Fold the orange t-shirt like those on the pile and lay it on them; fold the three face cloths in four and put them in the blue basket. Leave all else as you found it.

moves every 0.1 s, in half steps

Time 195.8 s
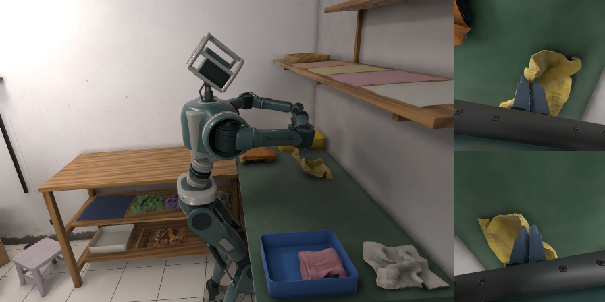C521 R586648593507600499401507513004e567594519 L592649639506600499599494487004e519584667

R505452493500496500500 L499450503499496498500
R505450491500496500500 L499452503499494498500e494476505
R505452491499496498500e505480491 L500452500e496470502
R505452491499496498500 L498452501500496500500
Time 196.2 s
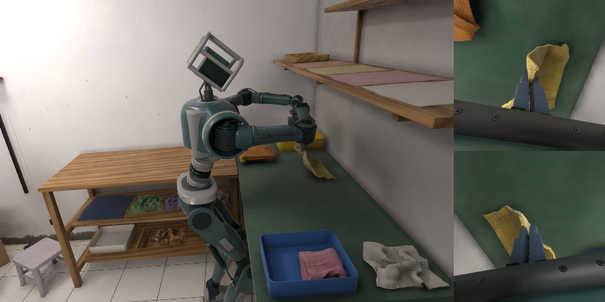C521 R587637591508600500401508510004e568589517 L591638640507600499599493490004e518579668

R502452490500494500500 L495452498500494500500
R501448488502494499500 L491448495499494498500
R499452485499494498500 L488452494499494498500
R499454485499494498500 L488454494499492498500
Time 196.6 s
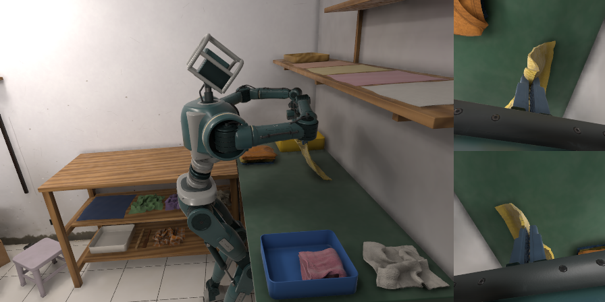C521 R587627588509600500401509505004e569584515 L590628639508600499599492494004e516575669

R498454486499494498500 L488454494500492500500
R497454484500494500500 L488452493500494500500
R500452482500494500500e500466482 L488452493501494497500
R499454485500494500500e499456483 L488454493501492497500
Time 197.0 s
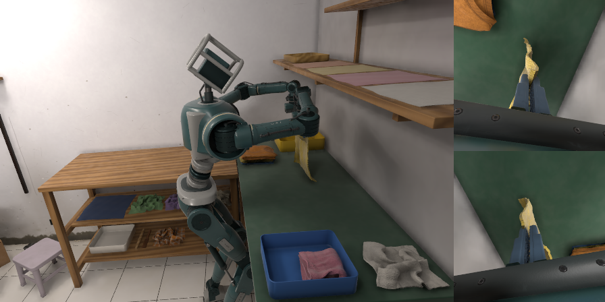C521 R586618585509600500400509501004e569578512 L587619638509600500600491499004e515571670

R499462489499494498500 L490464494500494500500
R499474494 L494474496500496500500
R501486497 L497488499
L498496501
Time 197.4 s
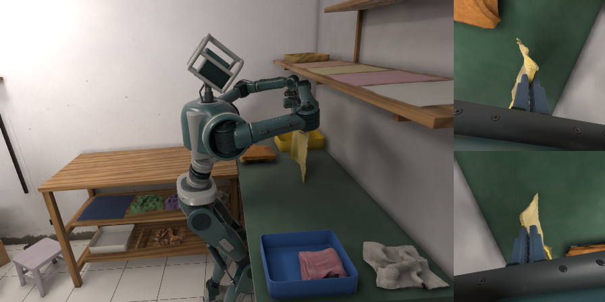C521 R586610583510599500401510498004e569573510 L585611637510600500599490502004e514568670

hold
hold
hold
hold
